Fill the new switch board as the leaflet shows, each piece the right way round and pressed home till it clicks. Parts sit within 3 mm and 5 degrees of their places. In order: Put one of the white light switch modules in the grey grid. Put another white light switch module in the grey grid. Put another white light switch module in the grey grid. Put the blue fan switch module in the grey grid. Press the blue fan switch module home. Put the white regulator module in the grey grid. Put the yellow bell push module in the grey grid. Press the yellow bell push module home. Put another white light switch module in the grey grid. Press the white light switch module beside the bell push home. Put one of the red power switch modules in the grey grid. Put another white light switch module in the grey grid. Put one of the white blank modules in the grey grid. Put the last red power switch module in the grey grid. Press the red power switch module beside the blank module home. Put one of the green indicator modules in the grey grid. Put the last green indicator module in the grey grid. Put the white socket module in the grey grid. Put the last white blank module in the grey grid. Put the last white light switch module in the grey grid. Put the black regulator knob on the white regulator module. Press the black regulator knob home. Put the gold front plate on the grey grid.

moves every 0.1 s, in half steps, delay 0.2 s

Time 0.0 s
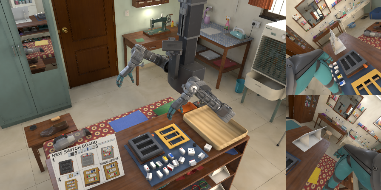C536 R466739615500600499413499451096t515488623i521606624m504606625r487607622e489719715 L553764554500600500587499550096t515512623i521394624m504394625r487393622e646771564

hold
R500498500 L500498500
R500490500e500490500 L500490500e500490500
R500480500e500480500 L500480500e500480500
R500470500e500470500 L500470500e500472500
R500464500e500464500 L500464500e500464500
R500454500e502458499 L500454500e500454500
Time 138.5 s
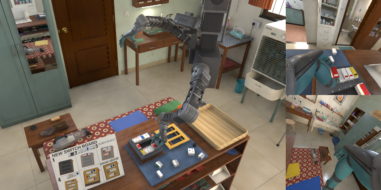C536 R470685664499600500401499517096t515488623i521606624m504606625r487607622e551665727 L521826538436571472451489587025t515481624i515427625m506455562r489457556e566730517

L497510508488502493500
L498508505
hold
hold
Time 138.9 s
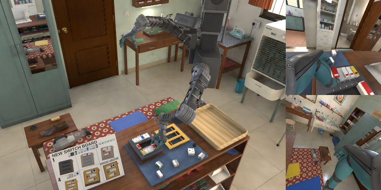C536 R470685664499600500401499517096t515488623i521606624m504606625r487607622e551665727 L520827539439572467451499587025t517481624i515427626m506455562r489457556e563734520

L499512503t499476494i503524493
L497518504499500498500t501464488i505535487m500500501
L499522503t502463487i506536486
L499524503499502498500t502461486i504538485
L501524502i504538485
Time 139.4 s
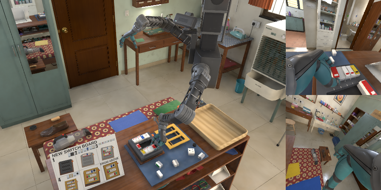C536 R470685664499600500401499517096t515488623i521606624m504606625r487607622e551665727 L520829539439572466451500587025t516481624i516427626m506455563r489457556e562735520

L502524504
hold
L499518503
L498512501504500500500
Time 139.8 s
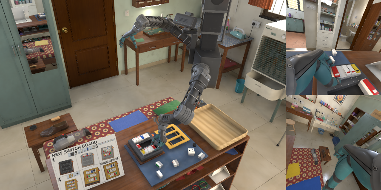C536 R470685663499600500401499517096t515488623i521606624m504606625r487607622e551665727 L521830539439571465451502587024t518480624i517428625m506455563r489457556e561737522

L496504500
L496504500504500500500
hold
Lt503462486i505538484m500500499
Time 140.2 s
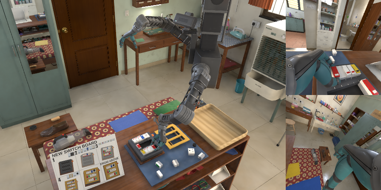C536 R470686664499600500401499517096t515488623i521606624m504606625r487607622e551665727 L520830539440572465451501587024t517480624i516427625m506455563r489457556e562736521

hold
Lt502470491i503530490
L498504501t500489498i501511498m500500501
L498502501504500498500t501501500i501499500m500500501
L496490500511500486500t501503500i502497500
L491474500519502469500t500504500i500495500
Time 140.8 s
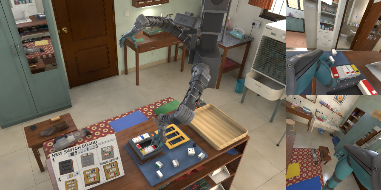C536 R470685663499600500401499517096t515488623i521606624m504606625r487607622e551665727 L520829539440572466451501587025t516481624i515427625m506455563r489457556e562736521

L487466502523502460500t499511500i500489500m500501505r500502504
L485472510524500458500t499508500i499490500m500500506r501503506
L478484528526500457500t499504500i499496500m500500506r501502508
L470492541524500458500m500501505
